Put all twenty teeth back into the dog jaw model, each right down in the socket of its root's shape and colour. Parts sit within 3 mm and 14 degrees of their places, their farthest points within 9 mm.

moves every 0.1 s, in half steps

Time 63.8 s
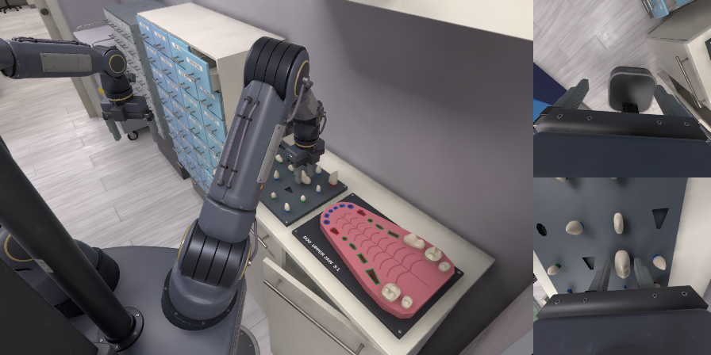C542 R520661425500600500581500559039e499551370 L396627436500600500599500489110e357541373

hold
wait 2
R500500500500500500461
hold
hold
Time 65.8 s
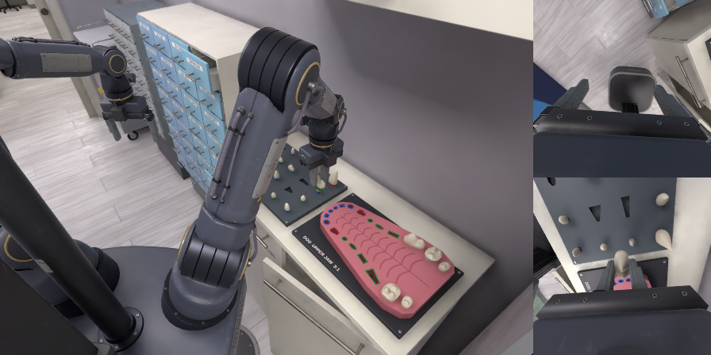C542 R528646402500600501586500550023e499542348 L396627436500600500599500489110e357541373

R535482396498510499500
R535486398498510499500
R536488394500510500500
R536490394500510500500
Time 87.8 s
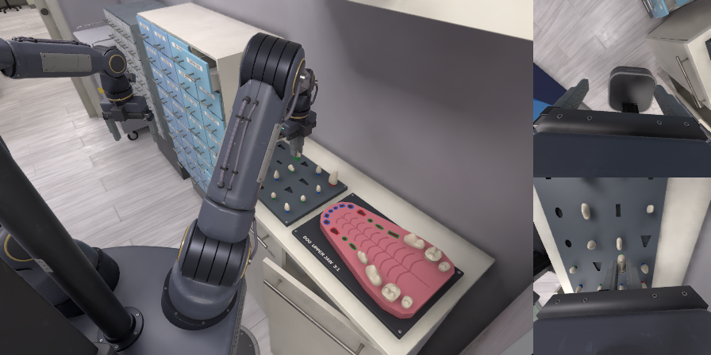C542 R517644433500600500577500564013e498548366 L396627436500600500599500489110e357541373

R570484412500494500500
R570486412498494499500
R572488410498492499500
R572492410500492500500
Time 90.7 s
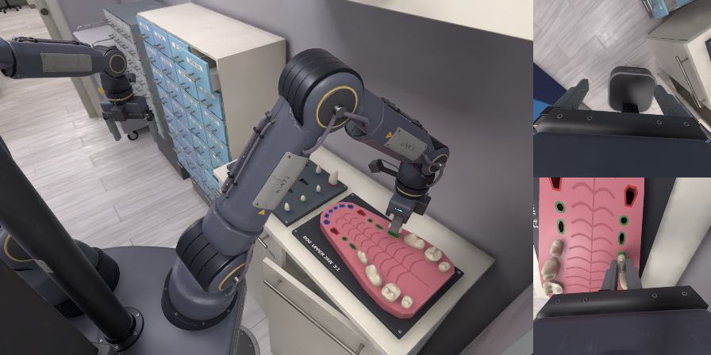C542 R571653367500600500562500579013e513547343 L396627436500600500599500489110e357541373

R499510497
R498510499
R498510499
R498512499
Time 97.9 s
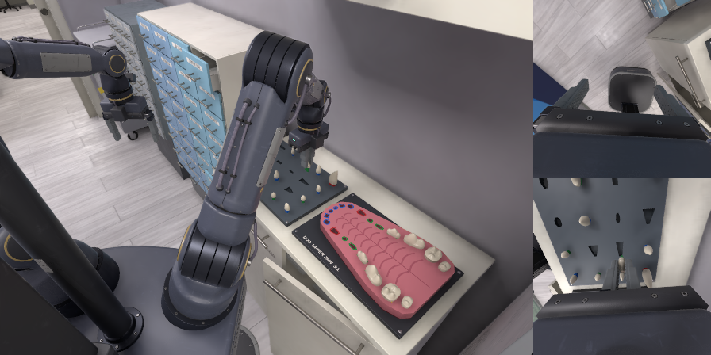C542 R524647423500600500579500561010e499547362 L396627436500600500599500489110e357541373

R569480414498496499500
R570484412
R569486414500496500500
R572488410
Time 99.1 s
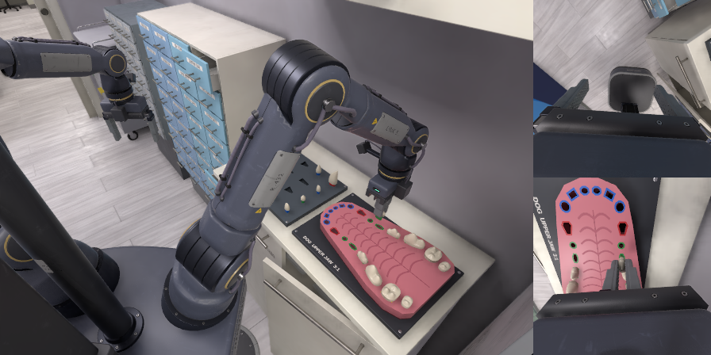C542 R563648374500600500575500566010e507544341 L396627436500600500599500489110e357541373

R510526482
R503520492
hold
R498502499
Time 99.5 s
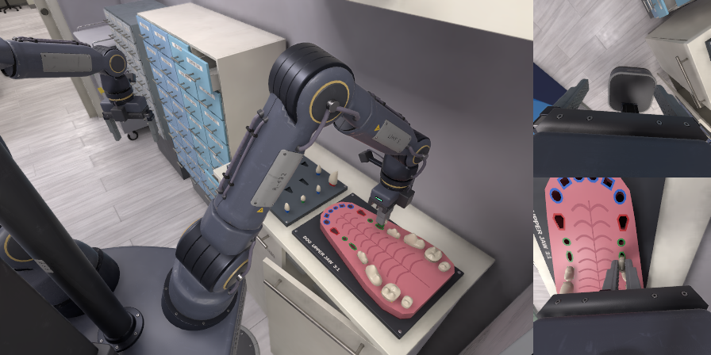C542 R564652373500600500575500566010e510546343 L396627436500600500599500489110e357541373

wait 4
R498498499
hold
hold
R497500501
R496504501
R496506501
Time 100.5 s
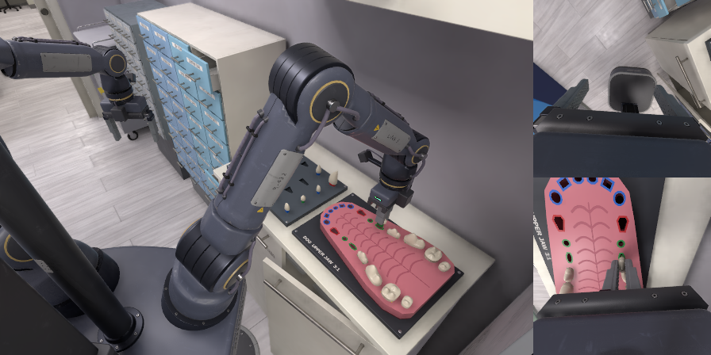C542 R564653373500600500575500566010e510546343 L396627436500600500599500489110e357541373

R498508499
R499508497
R499508497
R498510499
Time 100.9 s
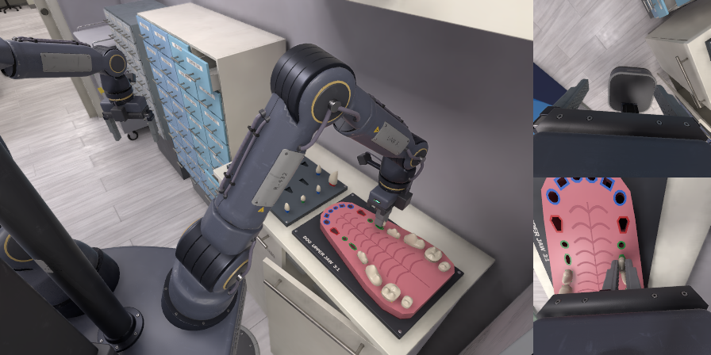C542 R564655373500600500575500566010e510546344 L396627436500600500599500489110e357541373

R498510499
R498510499
R498510499
R498510499e502504513
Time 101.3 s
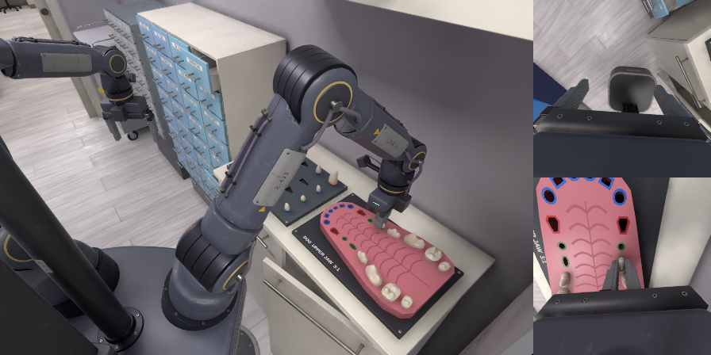C542 R564657373500600500575500566010e511547345 L396627436500600500599500489110e357541373

R498510499
R498510499
R498510499
R498510499
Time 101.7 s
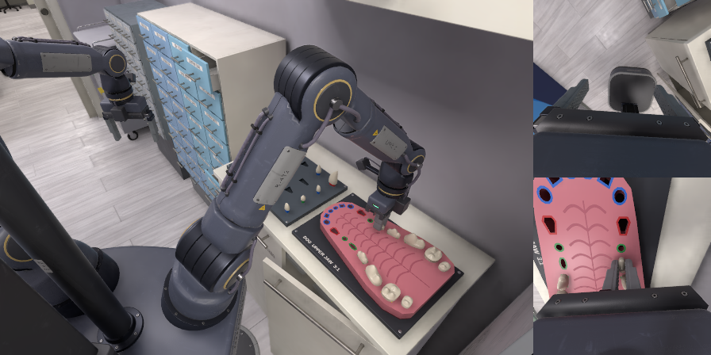C542 R564658373500600500575500567010e512548347 L396627436500600500599500489110e357541373

R498514499
hold
R498510499
R498506499500500500510
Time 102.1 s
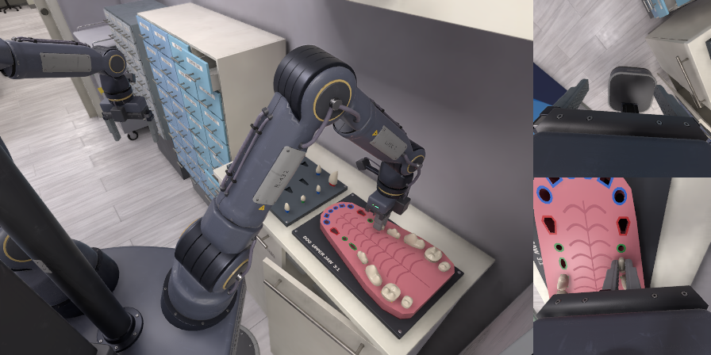C542 R564658373500600500575500567010e512548347 L396627436500600500599500489110e358541373

R498500499
R498498499
hold
hold
hold
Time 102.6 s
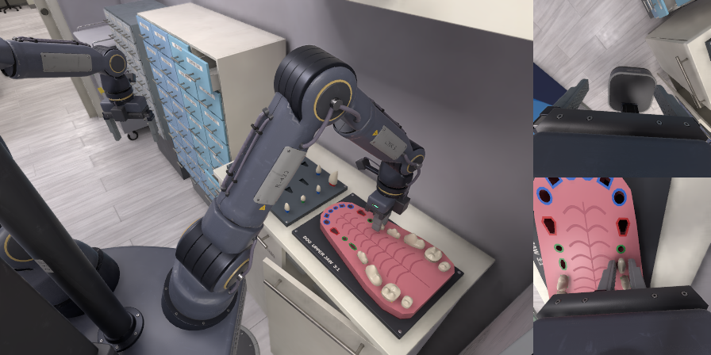C542 R564658374500600500575500567020e511548347 L396627436500600500599500489110e357541373

hold
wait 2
R498480499
R492464504
R475456519
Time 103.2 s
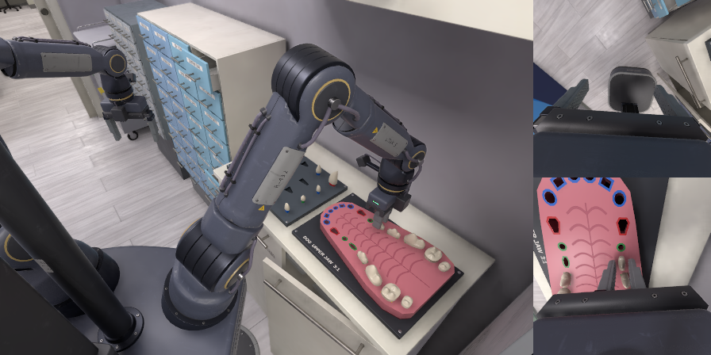C542 R563655374500600500575500566020e510546345 L396627436500600500599500489110e357541373

R456462538500502500506
R434468558
R419474570500504500500
R412480578
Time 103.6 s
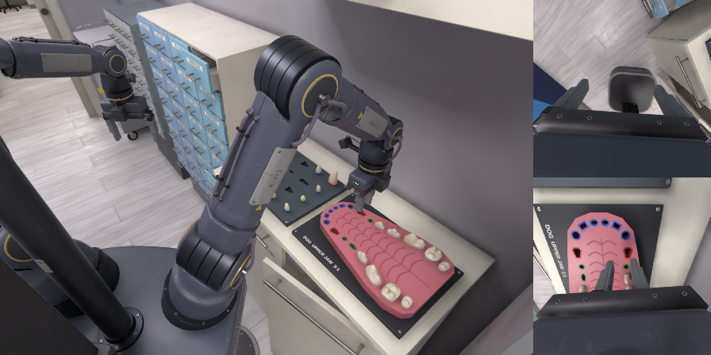C542 R551649385500600500576500565026e504543343 L396627436500600500599500489110e357541373

R412486578500504500500
R410490579
R412494578
R410496579502504501500
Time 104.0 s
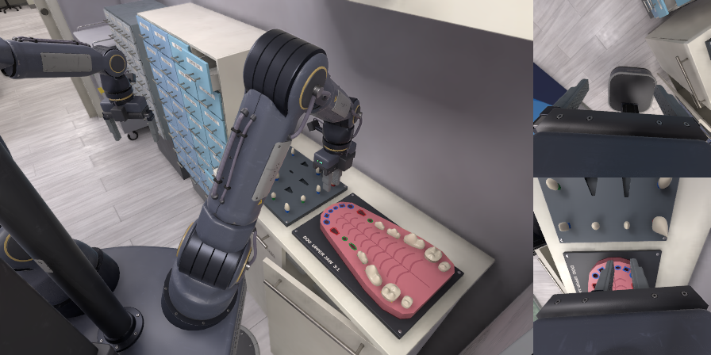C542 R533646402501600500577500564026e501542347 L396627436500600500599500489110e357541373

R412498578
R410500579500504500500
R413504576
R410506579499502502500
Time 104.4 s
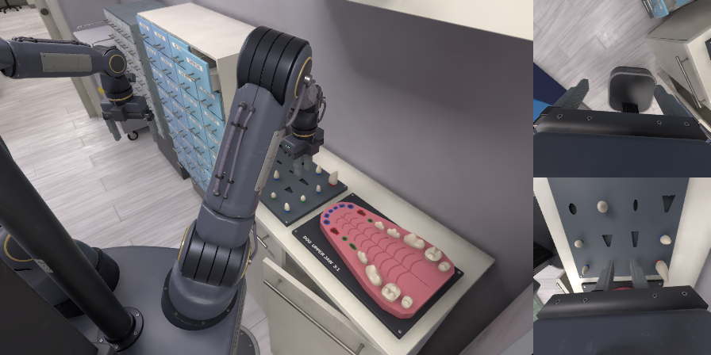C542 R515647418501600499579500562026e497543356 L396627436500600500599500489110e357541373

R412510578501504503500
R415514577502504501500
R419518572
R428524564502502501500
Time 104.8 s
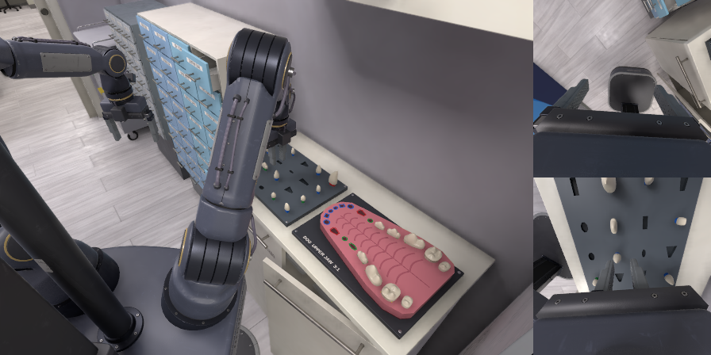C542 R498650434500600500580500560026e491548370 L396627436500600500599500489110e357541373

R441530550502504501500
R464538530e475524542
R483544513
R495538503500500500500
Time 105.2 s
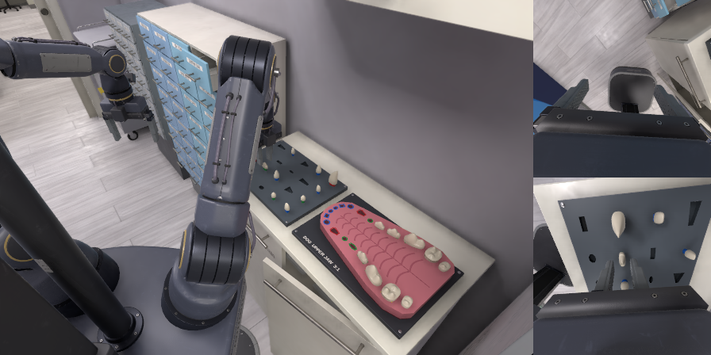C542 R489658442500600500581500559026e486553379 L396627436500600500599500489110e357541373

R501526498
R501512498
hold
hold
hold
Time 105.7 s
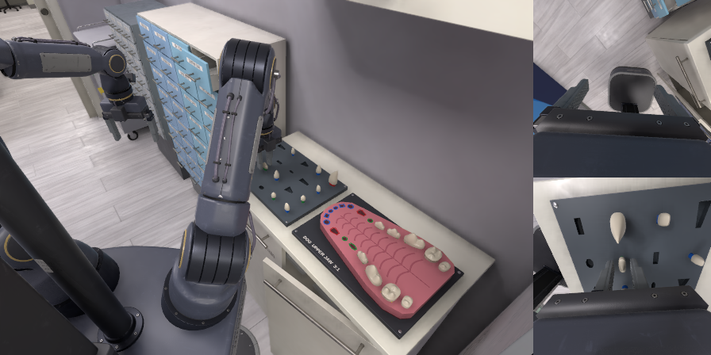C542 R489662442500600500581500559026e486554381 L396627436500600500599500489110e357541373

hold
hold
R501500498
hold
hold
hold
R499498497500500500474
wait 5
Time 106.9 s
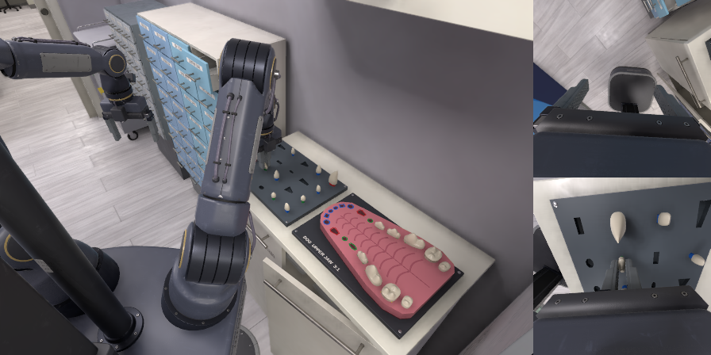C542 R489662442500600500581500559011e486554381 L396627436500600500599500489110e357541373

hold
hold
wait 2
R501480498
R501462496
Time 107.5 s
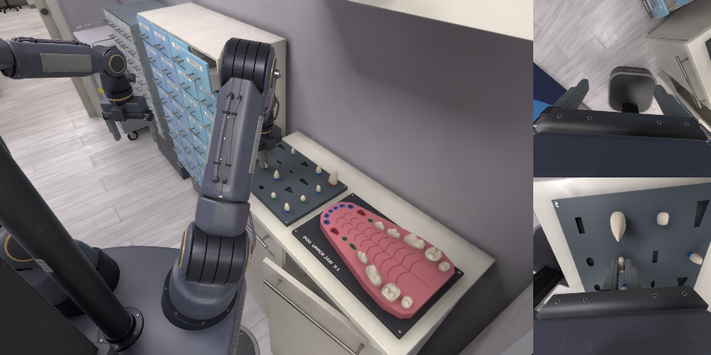C542 R489659442500600500581500559010e486554380 L396627436500600500599500489110e357541373

R507446485
R518440470500502500500
R536440444
R549450424500502500500
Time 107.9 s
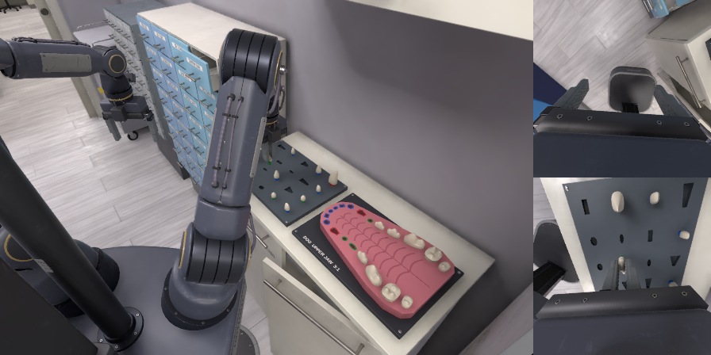C542 R494648434500600500582500558010e489547370 L396627436500600500599500489110e357541373

R559462408500504500500
R562472405
R563480401498504499500
R562484403
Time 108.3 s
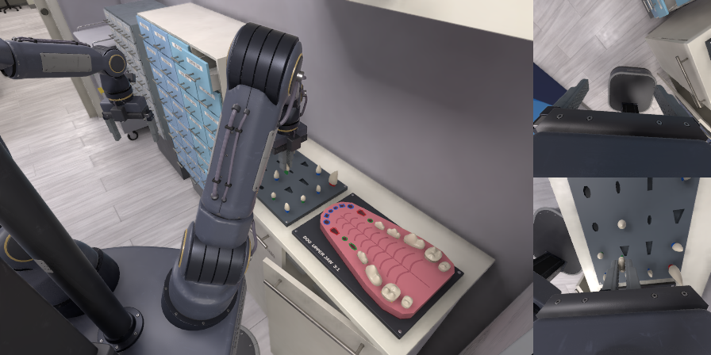C542 R507642415500600500583500556010e494541352 L396627436500600500599500489110e357541373

R563488401
R563492401500504500500
R562494403
R563498401500504500500
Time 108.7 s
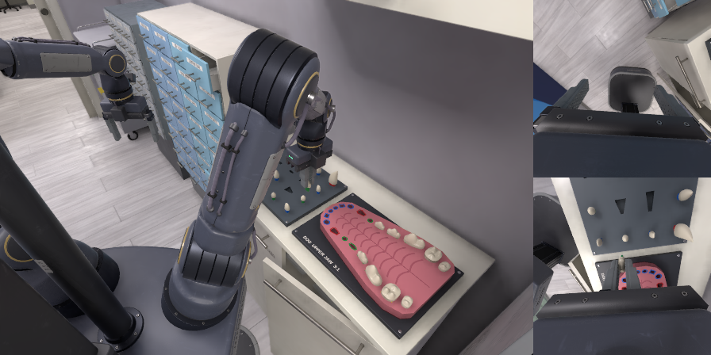C542 R520641394500600501584500554010e497539335 L396627436500600500599500489110e357541373

R562502403
R562504403498504499500
R563508401
R559512406
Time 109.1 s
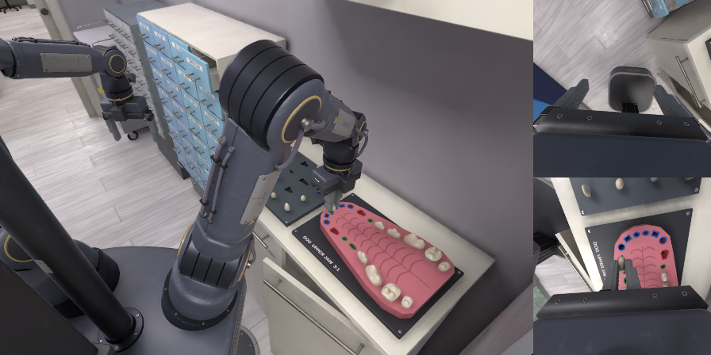C542 R533643374499600500585500552010e496538323 L396627436500600500599500489110e357541373

R555518413501502498500
R549522424501504498500
R536526443498504499500
R524530460
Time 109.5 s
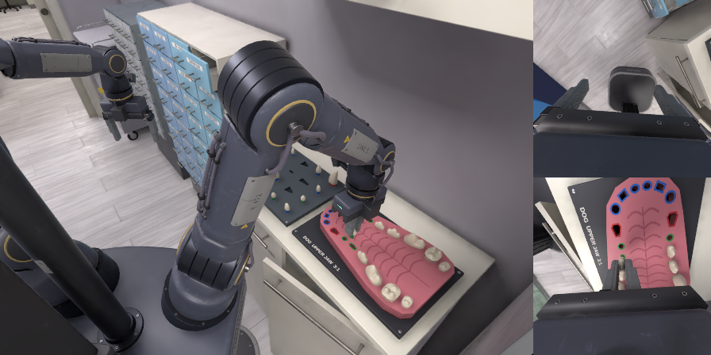C542 R543648360500600500586500550010e496538322 L396627436500600500599500489110e357541373

R514528477
R503522491
R499512497
hold
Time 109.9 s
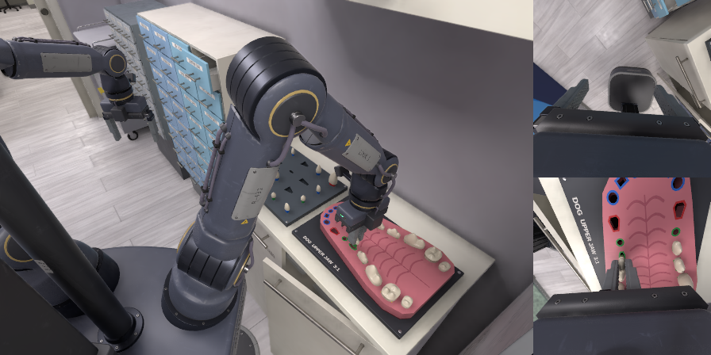C542 R544652358500600499586500550010e497539327 L396627436500600500599500489110e357541373

hold
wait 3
R497498501
hold
hold
